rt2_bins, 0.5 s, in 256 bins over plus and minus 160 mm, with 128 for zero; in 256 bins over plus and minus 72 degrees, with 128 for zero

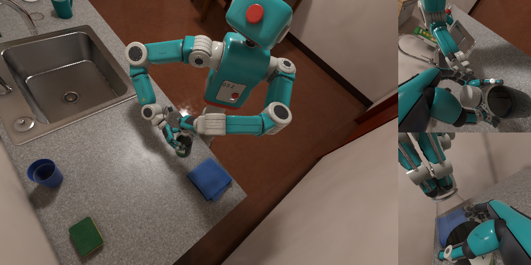R 276 -138 111, -1 97 -22, 100 1 0, 59, tips 10 -6 81, 16 65 84, 4 61 84, -7 62 81, -18 60 72. L 271 -143 181, -1 -1 -100, 56 83 -1, 46, tips 10 -3 82, 16 -59 82, 5 -59 83, -6 -26 43, -14 -26 39. Camera 643 -200 787, -52 14 -85, -11 97 22

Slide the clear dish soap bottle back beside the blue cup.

0 129 127 131 124 126 97 80 130 126 129 128 129 128 128 129 129 128 128 128 128 128 128 130 127 130 129 128 196 70 128 128 128 128 128 128 128 128 128 128 128 128 128 128 128
